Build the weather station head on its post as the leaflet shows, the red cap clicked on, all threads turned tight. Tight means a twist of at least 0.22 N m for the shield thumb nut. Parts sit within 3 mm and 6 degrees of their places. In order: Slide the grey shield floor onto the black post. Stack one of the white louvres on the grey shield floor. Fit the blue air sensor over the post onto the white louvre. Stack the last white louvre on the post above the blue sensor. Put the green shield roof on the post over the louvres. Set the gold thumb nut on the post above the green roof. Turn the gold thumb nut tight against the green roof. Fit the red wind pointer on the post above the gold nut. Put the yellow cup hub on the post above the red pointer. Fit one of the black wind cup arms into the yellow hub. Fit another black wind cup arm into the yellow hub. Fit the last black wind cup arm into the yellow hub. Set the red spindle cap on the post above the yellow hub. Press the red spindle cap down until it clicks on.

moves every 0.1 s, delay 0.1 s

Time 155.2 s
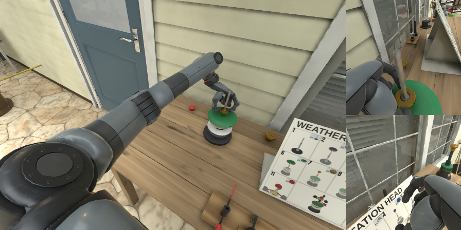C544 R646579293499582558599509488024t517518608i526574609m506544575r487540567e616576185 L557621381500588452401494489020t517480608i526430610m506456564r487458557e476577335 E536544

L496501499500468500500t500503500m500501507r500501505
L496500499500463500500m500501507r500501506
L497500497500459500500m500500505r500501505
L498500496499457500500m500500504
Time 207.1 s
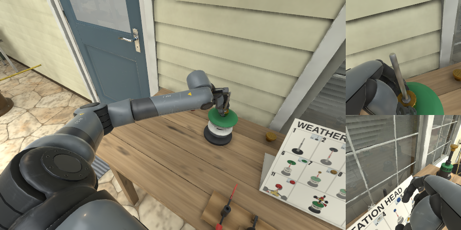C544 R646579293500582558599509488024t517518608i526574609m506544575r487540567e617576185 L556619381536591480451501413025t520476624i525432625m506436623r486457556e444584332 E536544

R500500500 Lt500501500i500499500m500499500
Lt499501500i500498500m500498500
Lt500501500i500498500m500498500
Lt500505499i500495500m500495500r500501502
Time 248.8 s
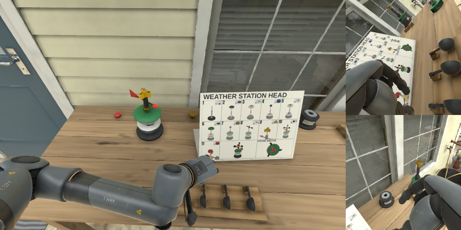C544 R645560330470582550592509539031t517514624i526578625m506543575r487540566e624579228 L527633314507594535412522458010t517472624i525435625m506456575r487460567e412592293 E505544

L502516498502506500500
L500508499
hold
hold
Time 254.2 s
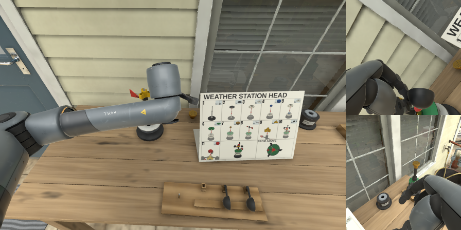C544 R648560329471581550592510538031t517514624i526578625m506543575r487540566e625579228 L491588369474593526486523404000t517461623i524445624m506455564r486457556e414569306 E505544

L484483533500481500500
L486487529500482500500e519487511
Re501497497 L488492524501483501500
L491501518501483501500
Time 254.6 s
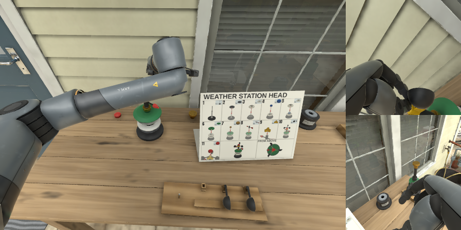C544 R648559329471581550592510538031t517514624i526578625m506543575r487540566e625578227 L484581382468593517513522403000t517461623i524445624m506455564r486457556e421564310 E505544

L494512512501483500500
L497518507500489500500
L499519503
L499513501
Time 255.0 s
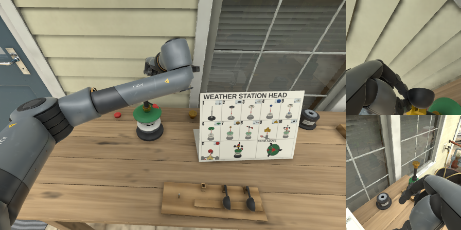C544 R648560329471582550592510538031t517514624i526578625m506543575r487540566e625578227 L481587386465593510532522408000t517461623i524445624m506455564r486457556e429565313 E505544

L500504499501500500500
L500500499
hold
hold
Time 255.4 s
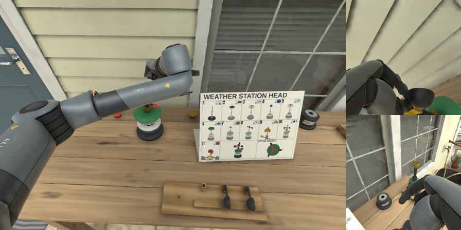C544 R648559329471581550592510538031t517514624i526578625m506543575r487540566e625578227 L481589386465593511532523408000t517461623i524445624m506455564r486457556e429566312 E505544

hold
L499501501498499498500
L498503501497498497500
L498504501498498498500
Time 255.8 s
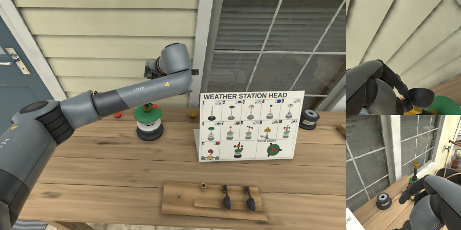C544 R648559329471581550592510538031t517514624i526578625m506543575r487540566e625578227 L481589387466594509533520408000t517461623i524445624m506455564r486457556e429566312 E505544

L499504501499499499500
hold
hold
hold
L499501499
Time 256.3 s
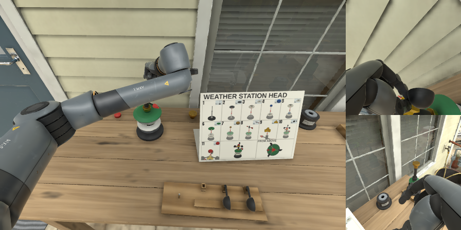C544 R648560329471581550592510538031t517514624i526578625m506543575r487540566e625578227 L481591387467594507534518408000t517461623i524445624m506455564r486457556e429567312 E505544

L499502499
L500502499
L500502500
L500503500
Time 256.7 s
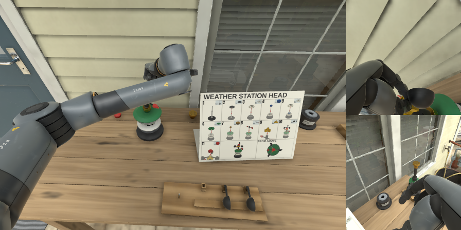C544 R648559329471581550592510538031t517514624i526578625m506543575r487540566e625578227 L481592386467594507534519408000t517461623i524445624m506455564r486457556e429567312 E505544

L500503500
L500502500
hold
hold
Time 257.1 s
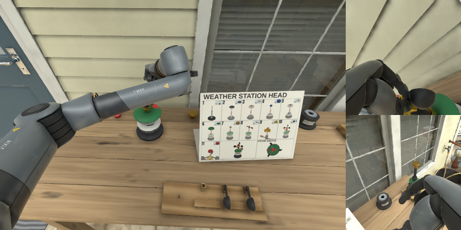C544 R648560329471581550592510538031t517514624i526578625m506543575r487540566e625578227 L481592387467594507534519408000t517461623i524445624m506455564r486457556e429568312 E505544

hold
hold
R485506503500496500500 L499498500
R470513507500491500500 L499495500
R459518511500488500500 L499494500
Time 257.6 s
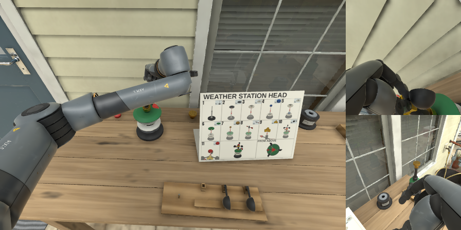C544 R645560329470581549591510540031t517514624i526578625m506543575r487540566e624579227 L481592387467594507534519408000t517461623i524445624m506455564r486457556e429568312 E505544

R454521513500486500500 L500494500
R453523514501485500500
R453524514500485500500
R452524513500485500500
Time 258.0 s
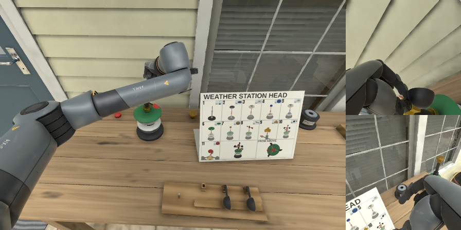C544 R626569334461581543581509557031t517514624i526578625m506543575r487540566e622584227 L481590387467594507534519408000t517461623i524445624m506455564r486457556e429567312 E505544

R450522512500485500500e497506502
R450521511500485501500e498504504
R450520511500485501500
R449519510500486501500
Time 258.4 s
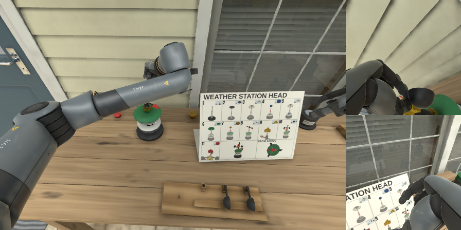C544 R605579340453582533566509574031t517514624i526578625m506543575r487540566e621587228 L481590387467594507534519408000t517461623i524445624m506455564r486457556e429567312 E505544

R449518510501486500500 L500499500
R448517508501486500500
R447516505500487500500
R447515502500488500500
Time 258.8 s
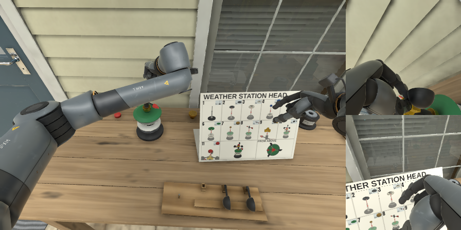C544 R585586343447582524551508585031t517514624i526578625m506543575r487540566e620589234 L481590387467594507534519408000t517461623i524445624m506455564r486457556e429567312 E505544

R446513500500489501500
R446512497500490501500
R446511494500491501500
R447510492501492500500
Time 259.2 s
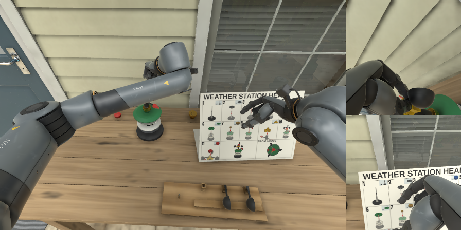C544 R561593344444581514535509593031t517514624i526578625m506543575r487540566e618591242 L481590387467594507534519408000t517461623i524445624m506455564r486457556e429567312 E505544

R449510492501493500500
R457509494500494500500
R466508497500495501500
R481505499500497501500
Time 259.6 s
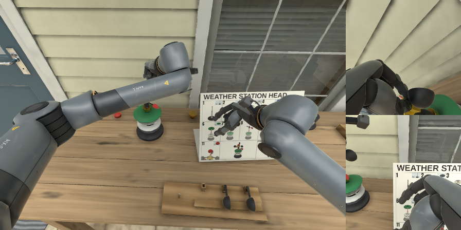C544 R536598341443582507524508597031t517514624i526578625m506543575r487540566e613595250 L481590387467594507534519408000t517461623i524445624m506455564r486457556e429567312 E505544

hold
R500500499
hold
hold
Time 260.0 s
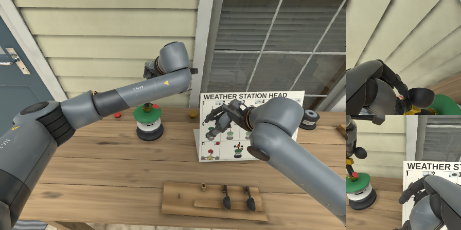C544 R531599340442581505521508597031t517514624i526578625m506543575r487540566e611596252 L481590387467594507534519408000t517461623i524445624m506455564r486457556e429567312 E505544

L499501499500499498500
L500501499500499497500
L500502500
L500502500
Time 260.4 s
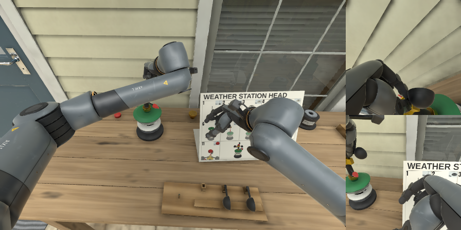C544 R531599340442581505521509597031t517514624i526578625m506543575r487540566e611596252 L481590386470595507536518408000t517461623i524445624m506455564r486457556e429568312 E505544

hold
hold
hold
L500501500
L500502500500500499500
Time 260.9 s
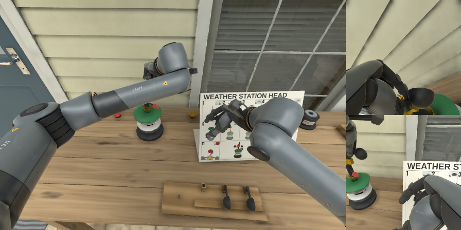C544 R531599340442581505521509597031t517514624i526578625m506543575r487540566e611596252 L481591386470595507536518408000t517461623i524445624m506455564r486457556e429568312 E505544

L500503500
L500503500
L500503500
L500503500
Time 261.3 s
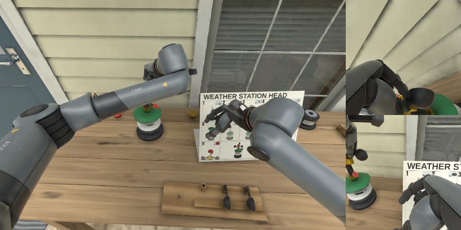C544 R531599340442581505521508597031t517514624i526578625m506543575r487540566e611596252 L481592386471595507536517408000t517461623i524445624m506455564r486457556e429569312 E505544

hold
hold
hold
L500504500
